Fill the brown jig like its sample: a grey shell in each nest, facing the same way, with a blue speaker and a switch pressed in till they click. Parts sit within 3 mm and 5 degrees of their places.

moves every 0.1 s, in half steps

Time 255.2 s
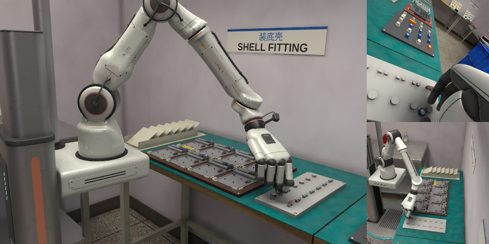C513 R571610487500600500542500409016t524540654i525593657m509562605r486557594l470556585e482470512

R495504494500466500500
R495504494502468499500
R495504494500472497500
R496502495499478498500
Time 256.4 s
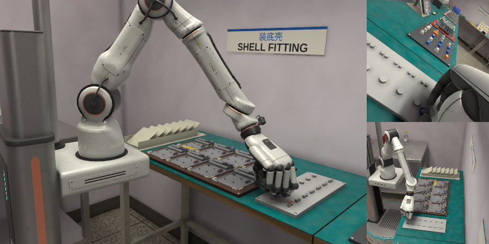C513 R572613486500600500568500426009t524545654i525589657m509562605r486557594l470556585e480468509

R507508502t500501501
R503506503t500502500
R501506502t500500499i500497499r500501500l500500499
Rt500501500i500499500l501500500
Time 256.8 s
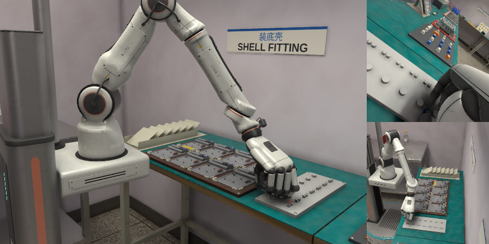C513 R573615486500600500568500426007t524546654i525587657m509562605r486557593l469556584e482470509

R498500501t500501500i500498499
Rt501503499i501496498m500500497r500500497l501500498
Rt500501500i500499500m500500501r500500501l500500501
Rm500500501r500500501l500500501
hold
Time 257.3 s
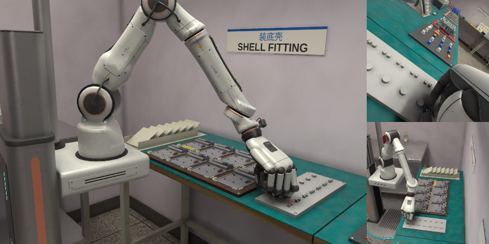C513 R573615486500600500568500426005t525548654i525586657m509561605r486557594l470556585e482470509

Rt500504500i501495500
hold
Rt500504500
Rt500501499i500498499l500500499
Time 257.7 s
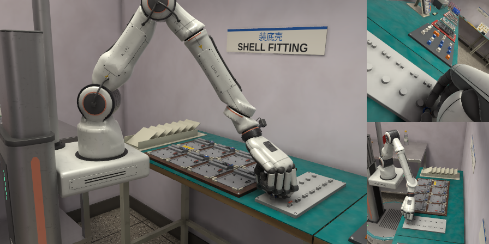C513 R573614486500600500568500426002t524549655i526584657m509562605r486557594l470556585e482470509

Rt500505497i500495497m500500497r500500497l500500497
Rt501508496i501492495m500499495r500500496l501500496
Rt501509496i501491495r500500496l501501496
Rt502510496m500500495r500500496l501501496
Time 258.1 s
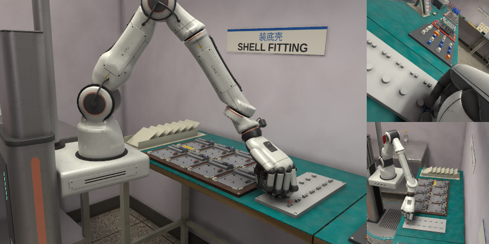C513 R573615486500600500568500426002t524549655i525583657m509561601r486557590l470556581e482470509

Rm500500495r500500496l501501496
Rr500501496
Rm500500496r500501496l500501497
R500492500m500500496r500501496l500501497
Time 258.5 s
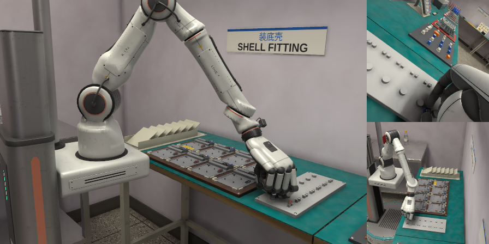C513 R573615486500600500568500426002t524549655i525583657m509561596r486558586l470557577e482470509

R500480500
R498462507m500501496r500501496l500501497
R495444519
R493448545
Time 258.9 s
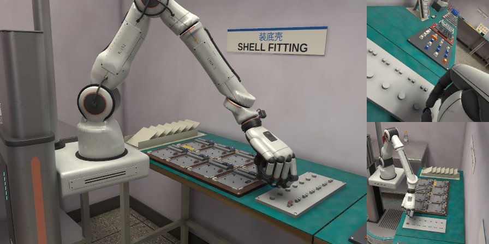C513 R573607488501600500568499426003t524549655i525583657m509562591r486558581l469559573e477466510

R488466574i502491496m500502498r499502498l500501499
R486486594
R486496599
R487504598
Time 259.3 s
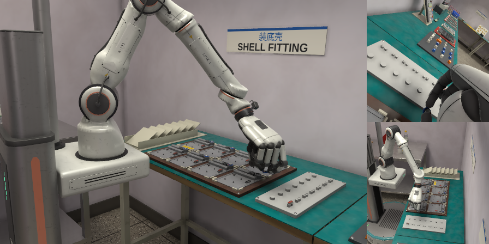C513 R570603509501600499567499426004t524549655i526583657m509564589r486560580l469560572e472464517

R488510590
R489522566
R493536536504500502500
R496538514
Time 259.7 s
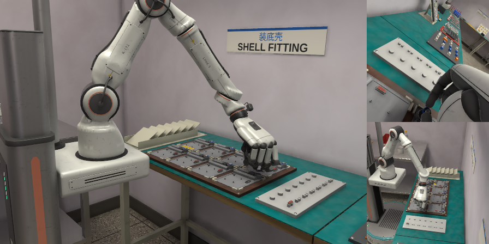C513 R568608521500600500567500426004t524549655i526583657m509564589r486560579l469560572e475466523

R498524504
R500510500
R499502498
hold
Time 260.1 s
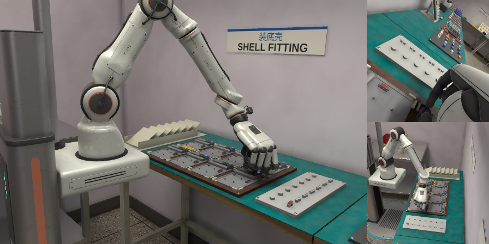C513 R568611521500600500567500426004t524549655i526583657m509564589r486560579l469560572e477468523

hold
Ri501492496r500501500
Rt500505498i500496498
Rt500499500i501500500r500499500
Ri500501500r500499500
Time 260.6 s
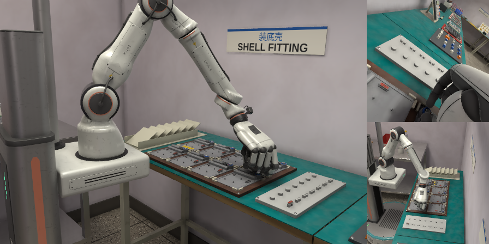C513 R568611521500600500567500426004t524549655i526583657m509564589r486560580l469560572e477468523

R498496501t500498500i500502500
R494486505t500497500i499504500m500499502r500500501l500499501
R489478509t500493500i499507500m500498506r500500504l501497503
R478484518t500493500i499508500m500498510r500499505l500498503
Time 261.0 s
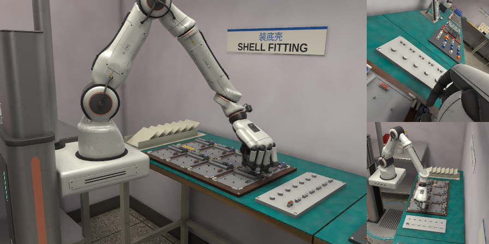C513 R567608522500600500567500426009t524545655i525587657m509563591r486559581l469558573e475466523

R472496523m500498510r500498510l501498508
R480506516m500500509l500500505
R492512506m500500506r500499506l501499503
R500522500m500501504r500500503l501500502
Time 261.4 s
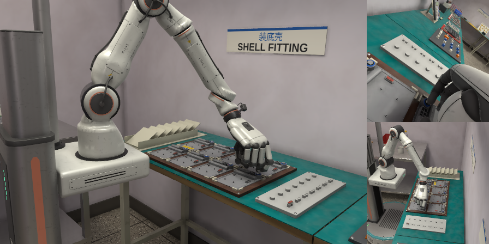C513 R563609526500600500567500426016t524540655i525593657m509561603r486557591l469557580e474466525

R502528499r500500503l501500502
R496536498i499502501l500500502
R494538499i499503503m500500501l500500502
R494518499i498504505
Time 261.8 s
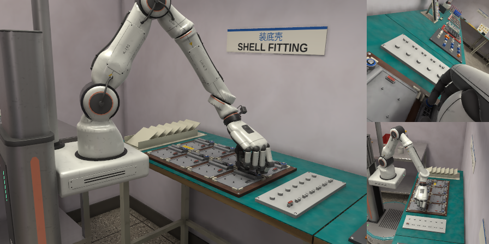C513 R564611526502600500567499426015t524540653i525590652m509562605r486557594l469556582e476467525

R493494498i498505506l501499502
R488480492i498505507
R484472487i498505505
R490478490i499501501
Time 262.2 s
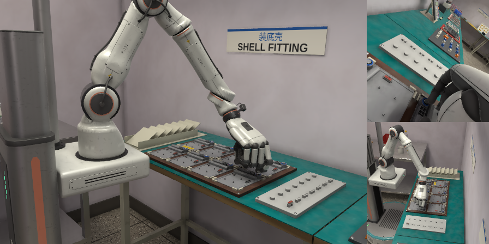C513 R562608525500600500567500426018t524540655i523596659m509562605r486557594l470555584e472465524

Ri500498498
Ri501497497
hold
R499496498t500502500i501495499
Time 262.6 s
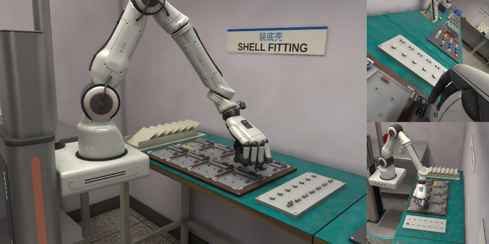C513 R561607524500600500567500426017t524540655i524594657m509562605r486557594l470555584e471464523

R501484492t500504500
R504474479
R512478451500502500500t500499500i500499500
R521490424500504500500t500501499i500497499m500500499r500500499l500500499
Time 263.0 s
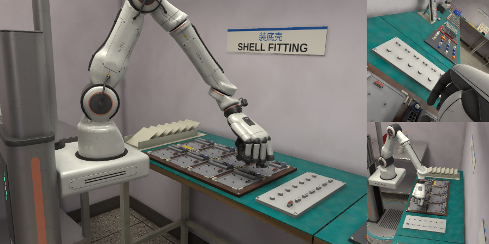C513 R563603519500600500567500426011t524543655i525590657m509562605r486557594l470555584e469463521

R527498406500506500500t500500499i500499500m499500500r499500500l500500501
R529498396i500498499l500500501
R531498395499506498500t501505498i501495498m500500497r500501497l500500498
R528498392t500501500i500501500m500500501r501500500l501500500
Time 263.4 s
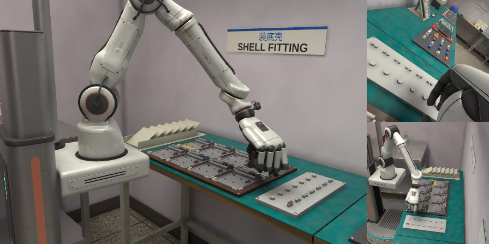C513 R569603498499600501564501424009t524544654i525587656m509562604r485557593l470556584e472464514

R529498394499506498500t500501501
R528500395499506498500i499503501r500500502
R527506406496506498500l500500501
R524512419
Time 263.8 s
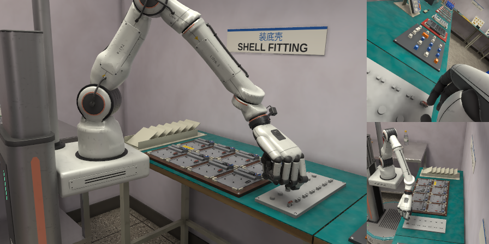C513 R575603478499600502562502421009t525545655i525589656m509562606r486557594l470555584e478467506

R515524449
R505530478499502498500
R499520496
R498504501
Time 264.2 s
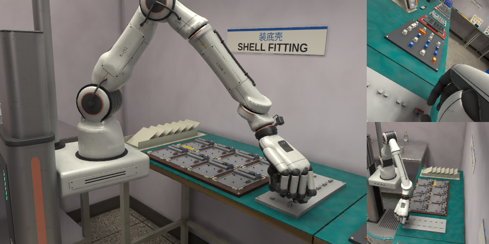C513 R578609469499600501561501420009t525545655i525589656m509562606r486557594l470555585e482470503

hold
hold
hold
hold
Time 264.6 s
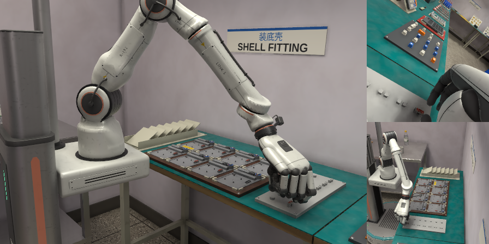C513 R578609469500600500560500420009t525545655i525589656m509562606r486557594l470555585e482470503

R505506503t500505500i501495501
R512514506
R512516506t500505500
R505512503t500503500i500494500
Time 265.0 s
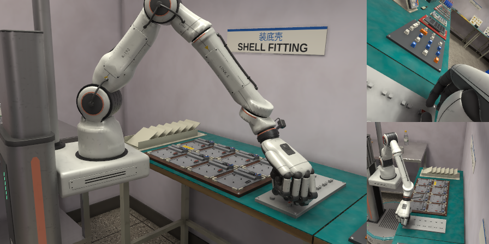C513 R580611470500600500560501420002t525549655i526585657m509561606r486557594l470555585e485472503

R501506502t500502500i500494499
Rt500502499i501494499
Rt500503499i501494499
Rt500504500i501495500
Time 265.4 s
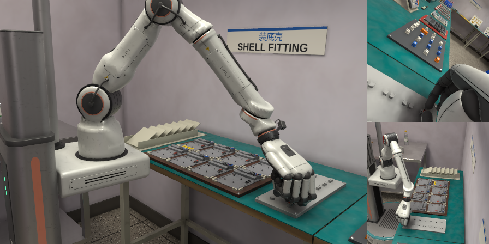C513 R580612470500600500560500420000t525553654i527577657m509561606r486557594l470555585e486473503

Ri500495500
Rt500504500i500497500
Rt500502499i500496498m500500499r500500499l500500499
Rt501509494i502490493m500500496r500500496l500501497
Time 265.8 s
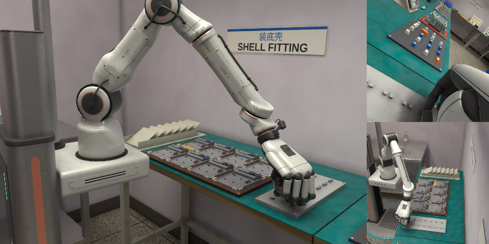C513 R580612470500600500560500420000t524554655i526576658m509561605r486557594l470555585e486473503

Rt502516491i503483489m500499495l501500496
Rt503519489i504482488m500500495r500500496l501501496
R497496500i503481488m500500495r500500496l501501496
R497486500t503520490m500500495r500500496
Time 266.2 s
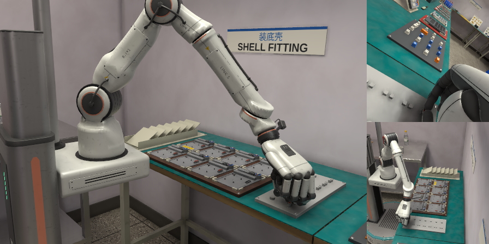C513 R581612470500600500561500420000t523554655i527575657m509561599r486557589l470557580e486473503

R494472502m500500496r500501496l501501497
R488456517m500500496r500501496l500501497
R481452534t504519489m500500496r500501496l500501497
R467466561i503481487m500500496r499501496l500501497
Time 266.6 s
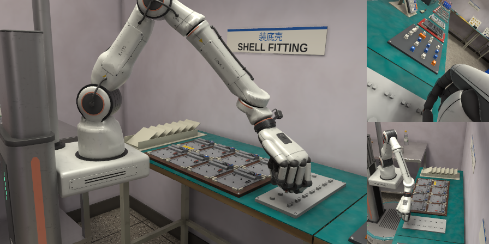C513 R578603475500600500560500420000t524555655i527576658m509561593r486558583l470558575e480468505

R453486582m500501497r499501496l500501497
R448496591
R448500594m500502498r500502498l500501498
R448502594
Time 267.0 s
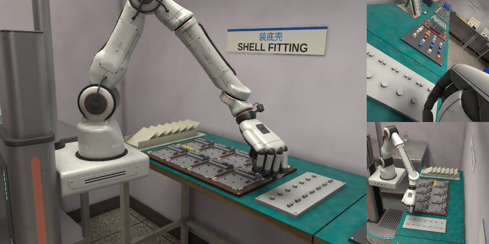C513 R567602494501600500560499420000t523554655i527576658m509563590r486560580l469559573e472464512

R450504590
R455516581
R462530567
R476536540
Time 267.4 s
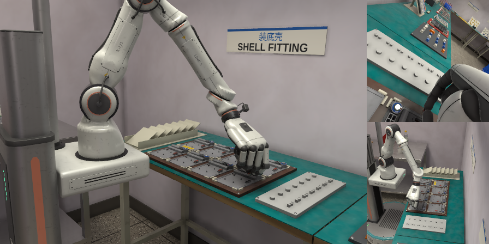C513 R558606509501600499560499420000t523554655i527576658m509563589r486560580l469560572e469463518

R490534516
R497522503
R499508498
hold
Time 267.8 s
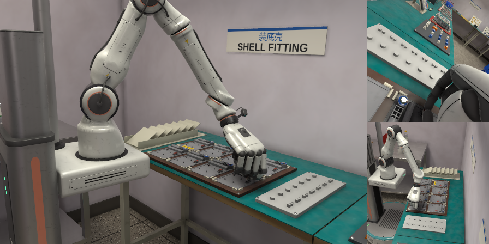C513 R557611511500600500560500420000t523554655i527576658m509563589r486560580l469560572e472464520

hold
R498502501500502500500
R498508501500506500500
R497510500500506500500
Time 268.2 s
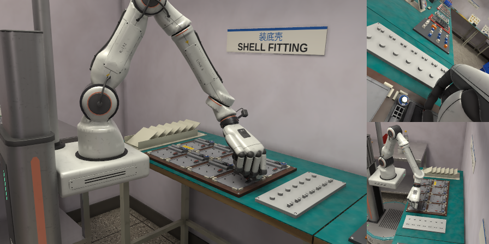C513 R557612511500600500558500419000t523554655i527576658m509563589r486560580l469560572e473465520

R499510498
R499508498
R499506498
R499504498
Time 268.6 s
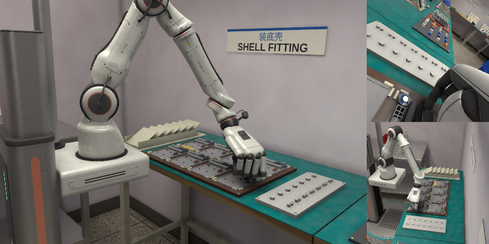C513 R557613511500600500558500418000t523554655i527576657m509563589r486560580l469560572e474466520

hold
hold
R497502500t503510495i502490494
Rt500501500i500499500
Rt500499500i500501500
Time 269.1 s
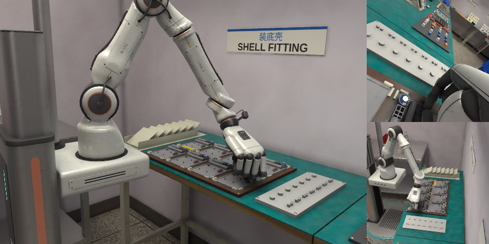C513 R557613511500600500558500418000t524554655i527576658m509563589r486560580l469560572e474466520

Rt499498500i499502500
R500500500t500497500i500503500
R498496501t500496500i499504500
R495484504t501492500i499511500m500499506r500500504l501498504
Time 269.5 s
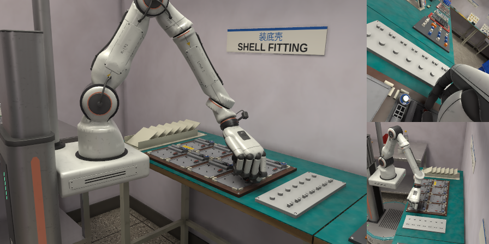C513 R557613511500600500558500418000t523550655i526579657m509563589r486560580l469560572e474466521

R491472508t501492500i498511500m500498510r500498505l500498504
R481480518t501495500i499508500m500498511r500496506l501497508
R476496525m500500509r500498508l500499505
R484508518i500500499m500500506r500500506l500500505
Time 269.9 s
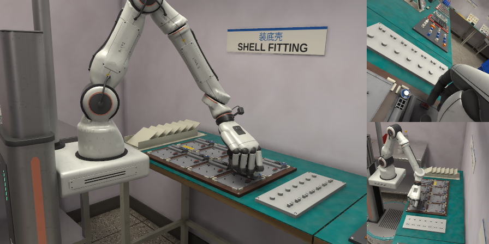C513 R553610515500600500558500418010t524544655i525589657m509561602r486557589l469557580e470464521

R495512507r500500506l500500502
R500520500m500500502l500500502
R500528500r500500503l501500502
R497538500l501500502
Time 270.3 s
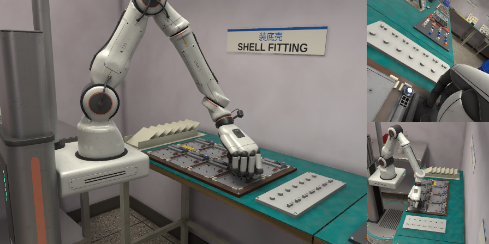C513 R554613515501600500557499418008t524544655i526585652m509561605r486557593l469557583e472465522

R494544499i499503504
R493520501i498505508l500499501
R491490502i497507510l500499501
R486476496i497508510
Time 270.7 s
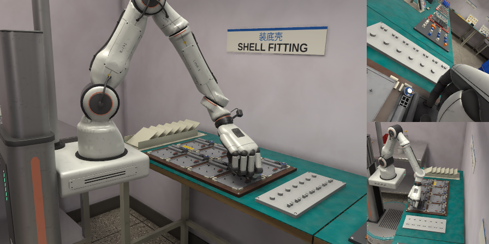C513 R553612516501600500558499418009t524544655i525588657m509561605r486557594l469556584e472465522

R483472488i498507506
R487480490i499502501
R495492497i501498497
Ri501497496
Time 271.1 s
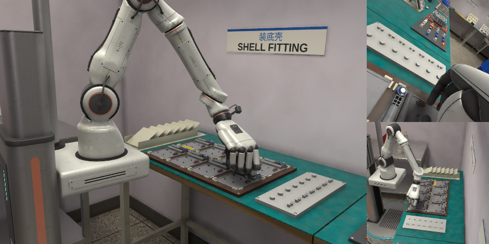C513 R551609514500600500558500418011t524544655i524591658m509561605r486557594l469556584e467463520

hold
R500496500t500498500i500501499
R500484500t499492500i499507500
R499466498t498487502i498513502
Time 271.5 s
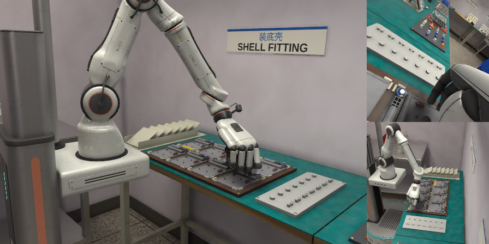C513 R551606514500600500558500418017t524540655i524594657m509561605r486557594l469556584e466462520

R495442497t496484511i497516512
R489422493t497485518i498513520
R483412485t501485518i499511516
R475412476t502481511i500515508
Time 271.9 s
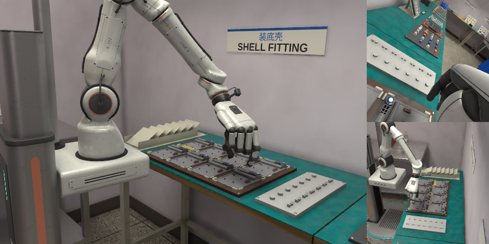C513 R549590512500600500558500418046t522519674i522612677m509561605r486557594l469556584e453458516

R468422470t501482504i500519502
R465432469t501483501i500521501
R471450474t502483500i500519500
R480470482t499483499i500514499
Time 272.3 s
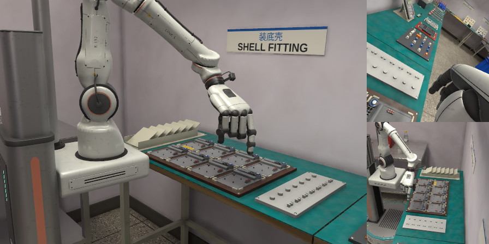C513 R543577506500600500558500419083t524496677i521639678m509561605r486557594l469556584e436455511

R491488492t498485498i500513498
hold
Ri500504499
hold
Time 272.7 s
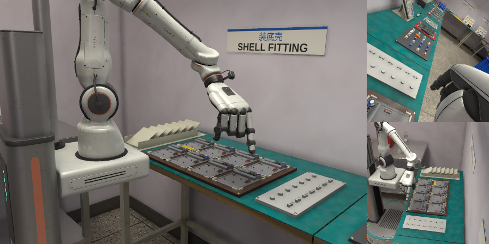C513 R542576506500600500558500418099t521485675i521648676m509561605r486557594l469556584e434455511

hold
hold
hold
hold
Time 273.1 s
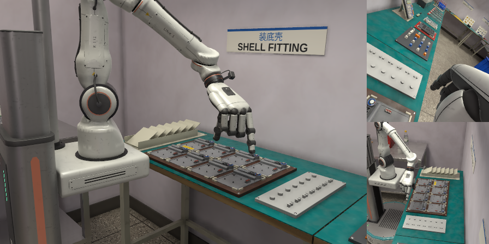C513 R542576506500600500558500418099t521485675i521648676m509561605r486557594l469556584e434455511

hold
hold
hold
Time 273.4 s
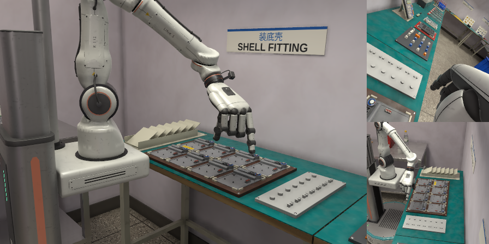C513 R542576506500600500558500418099t521485675i521648676m509561605r486557594l469556584e434455511

hold
hold
hold
hold
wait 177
done
